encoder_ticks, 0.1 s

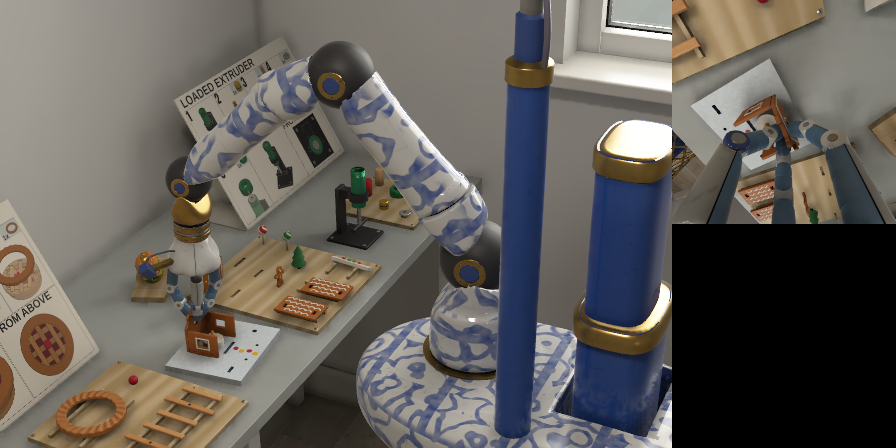R joints -11 31 -1 103 0 43 61, 529 85 65, 5 1 -100, 63 -77 3, 2, tips 0 -7 146, 11 6 147, -6 3 146. Torso joints 440. Base. Camera -475 1357 1085, 44 -76 -48, -88 -48 -4
1924,2395,2041,3219,2048,2542,2742,2,0,-7,146,11,6,147,-6,3,146,440,0,0,2048

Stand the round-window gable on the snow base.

1916,2394,2037,3223,2041,2535,2750,3,0,-8,146,12,6,147,-7,3,146,440,0,0,2048
